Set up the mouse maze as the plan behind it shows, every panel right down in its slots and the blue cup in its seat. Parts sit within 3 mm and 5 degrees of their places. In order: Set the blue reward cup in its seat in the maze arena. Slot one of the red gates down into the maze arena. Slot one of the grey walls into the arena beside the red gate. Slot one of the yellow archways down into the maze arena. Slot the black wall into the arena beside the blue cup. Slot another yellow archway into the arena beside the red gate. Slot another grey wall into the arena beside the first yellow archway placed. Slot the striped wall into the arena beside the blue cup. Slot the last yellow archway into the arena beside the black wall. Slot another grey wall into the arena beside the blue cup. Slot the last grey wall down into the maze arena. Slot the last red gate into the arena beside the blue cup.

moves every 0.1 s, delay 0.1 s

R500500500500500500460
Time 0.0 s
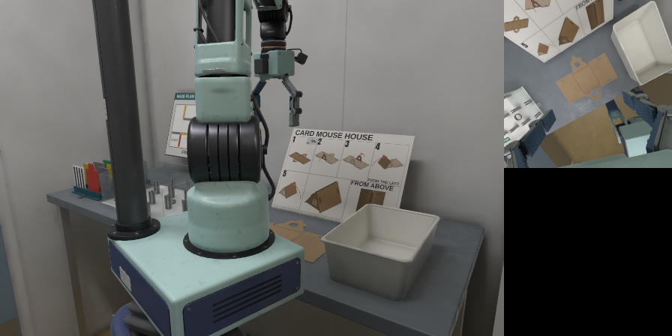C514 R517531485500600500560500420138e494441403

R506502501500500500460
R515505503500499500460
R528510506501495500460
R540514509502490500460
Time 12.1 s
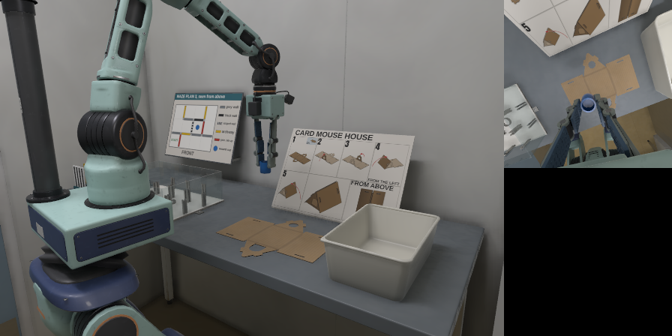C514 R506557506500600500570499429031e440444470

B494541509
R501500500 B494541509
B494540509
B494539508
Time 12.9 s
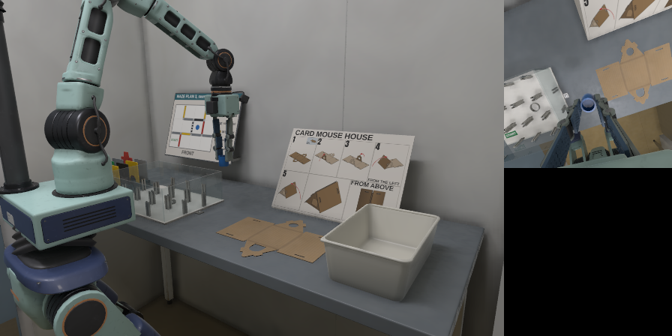C514 R476557530500600500574500432031e410444492

B494537508
B495535508
B495534507
B495533507
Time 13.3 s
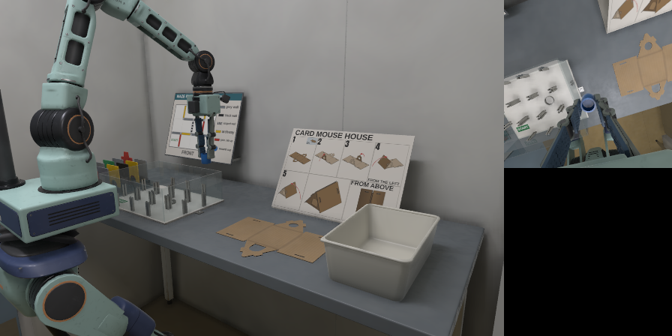C514 R460557542500600500575500434031e397444501

B495532507
B496530507
B496529506
B496527505
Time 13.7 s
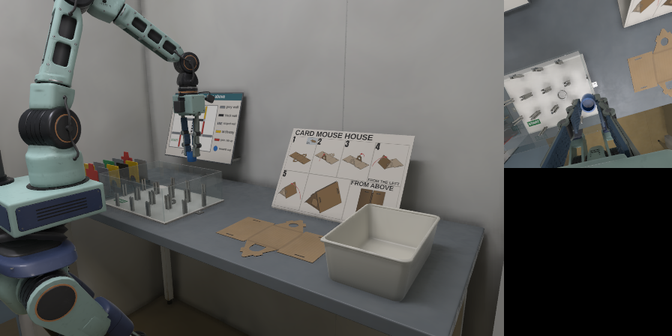C514 R449557549500600500576499435031e385444509

B496526505
B496524505
B496522505
B497521505
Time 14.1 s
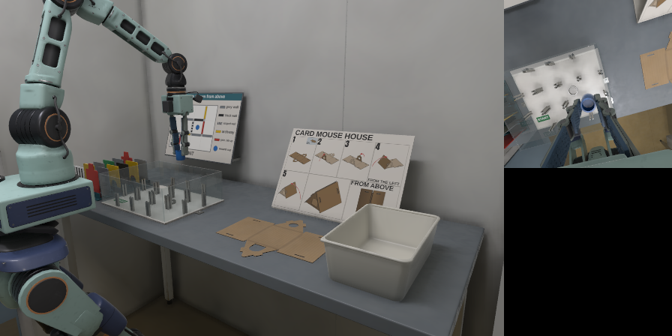C514 R438557557500600500577499437031e375444514

B497519504
B498517504
B498515503
B498513503
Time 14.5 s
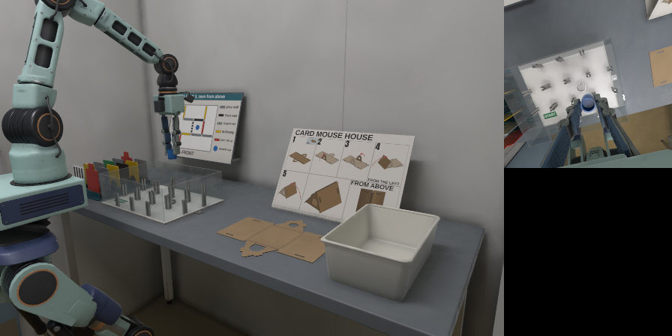C514 R432557561500600500578499438031e368444518

B498511502
B499509502
B499507502
B499505501
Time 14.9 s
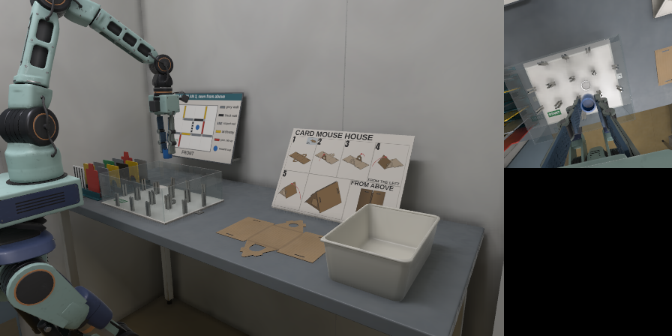C514 R427557564500600500579499438031e364444521

B499503500
hold
hold
R500508500
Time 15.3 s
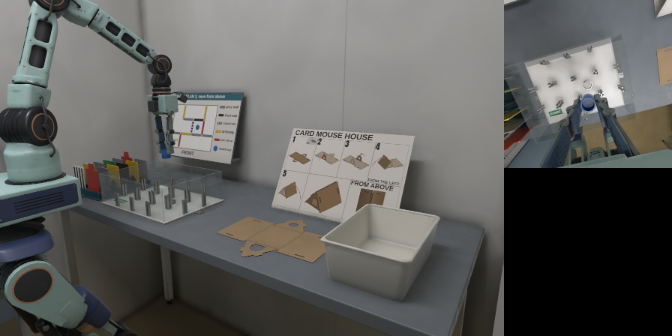C514 R427557564500600500579500438031e363444521

R499518500
R499530501
R500538501
R500543500
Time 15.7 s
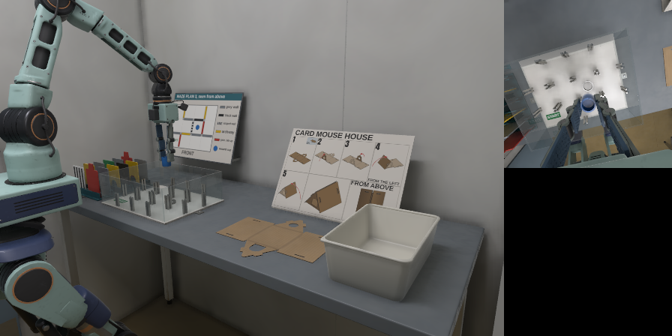C514 R426571564500600499578500438031e367447527

R500544500
R499544499501500500500
R500538500
R500529500
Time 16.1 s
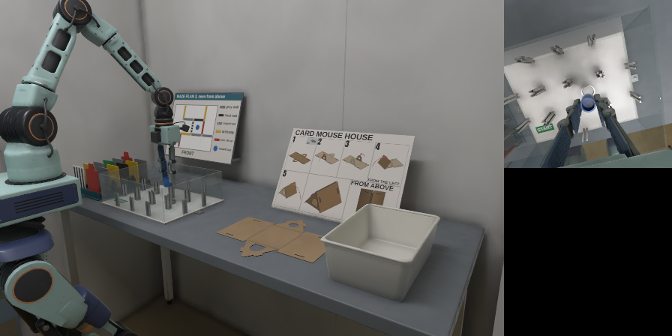C514 R426588564500600500578500438031e374453537

R500518500
R500508500
hold
hold
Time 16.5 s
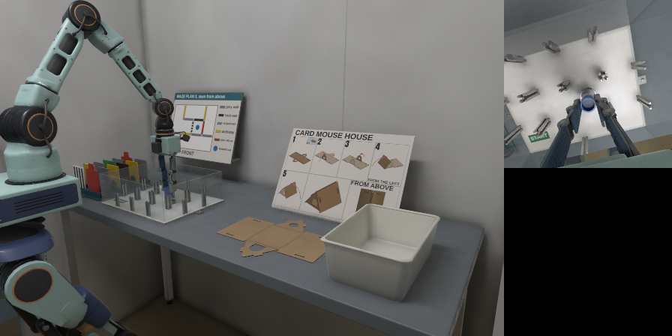C514 R426593564500600500579500438031e376455539

R501504500
R502510501
R502512501
R501511500
R500511500
